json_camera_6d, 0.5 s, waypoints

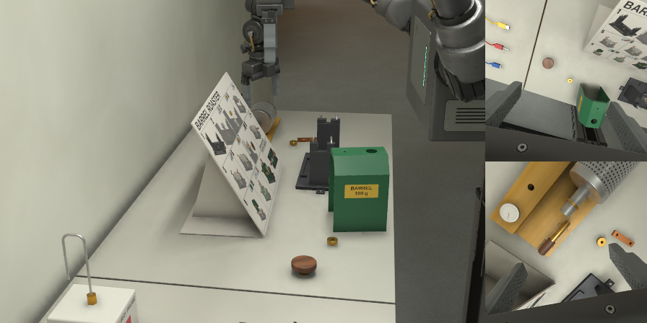R 57 -190 2013, 5 88 47, 72 -36 60, 106. L 55 -219 1313, 3 93 38, 8 -38 92, 110. Base. Camera 754, -3 -93 -38
{"right": {"position": [0.057, -0.190, 2.013], "rotation": [-0.696, -0.303, 0.651, 0.717, -0.357, 0.599], "gripper": 0.106}, "left": {"position": [0.055, -0.219, 1.313], "rotation": [-0.997, -0.005, 0.080, 0.076, -0.379, 0.922], "gripper": 0.110}, "base": [0.000, 0.000, 0.000]}

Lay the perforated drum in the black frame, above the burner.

{"right": {"position": [0.033, -0.230, 2.144], "rotation": [-0.210, -0.528, 0.823, 0.976, -0.165, 0.143], "gripper": 0.106}, "left": {"position": [0.055, -0.219, 1.313], "rotation": [-0.997, -0.004, 0.080, 0.076, -0.379, 0.922], "gripper": 0.110}, "base": [0.000, 0.000, 0.000]}
